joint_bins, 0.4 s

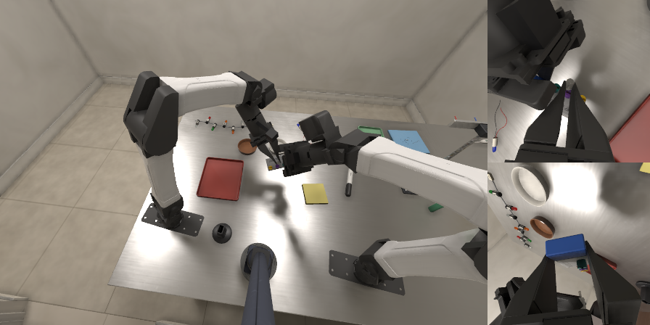R joints 48 -9 123 30 81 -73, 315 -40 114, 28 54 -80, -75 -40 -53, 42. L joints 32 12 97 63 52 63, 268 9 155, -24 -58 -78, -53 75 -40, 9. Camera -90 18 635, 55 15 -82, 25 -97 0

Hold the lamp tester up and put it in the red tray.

128 128 128 128 128 128 125 128 130 131 124 126 128 16
